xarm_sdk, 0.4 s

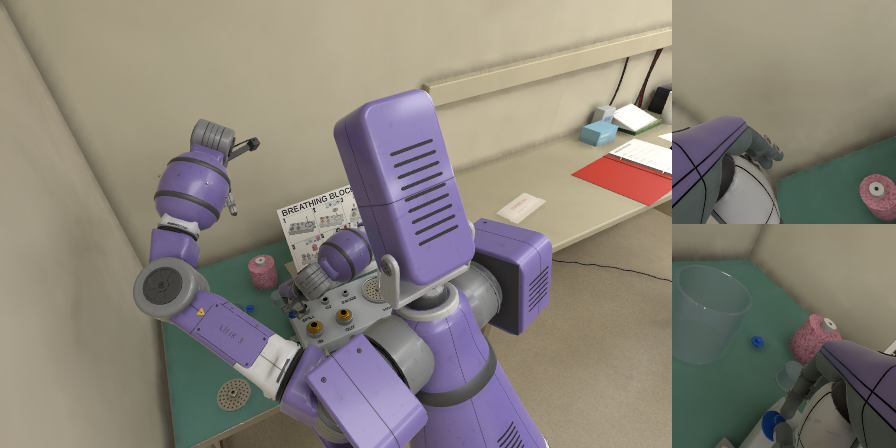R 448 48 97, 0 0 -100, 100 -3 0, 0, tips 18 34 107, 19 55 108, 7 44 65, -10 42 57. L 597 103 425, 0 0 -100, -100 0 0, 96, tips 15 12 123, 21 -106 124, 4 -106 125, -13 -107 122. Base. Camera -171 349 910, 63 -48 -61, -64 -76 -7
right.set_servo_cartesian([447.8, 47.7, 96.7, 179.8, 0.0, 88.5])
right.set_gripper_position(2)
right.move_thumb(17.5, 34.2, 106.6)
right.move_index(18.6, 55.1, 108.3)
right.move_middle(6.6, 43.8, 64.6)
right.move_ring(-9.9, 41.7, 56.9)
left.set_servo_cartesian([597.5, 102.6, 424.9, -180.0, -0.1, -90.0])
left.set_gripper_position(850)
left.move_thumb(15.1, 12.0, 123.1)
left.move_index(21.1, -105.7, 124.2)
left.move_middle(4.0, -106.2, 125.3)
left.move_ring(-12.5, -106.9, 121.5)
base.move(0.0, 0.0, 0.0)

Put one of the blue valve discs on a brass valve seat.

right.set_servo_cartesian([392.5, 22.1, 109.8, 180.0, 0.4, 89.9])
right.set_gripper_position(0)
right.move_thumb(17.9, 39.2, 104.3)
right.move_index(19.3, 50.3, 105.7)
right.move_middle(6.6, 44.8, 63.1)
right.move_ring(-9.9, 42.6, 56.1)
left.set_servo_cartesian([597.4, 102.7, 425.4, -179.9, -0.1, -90.0])
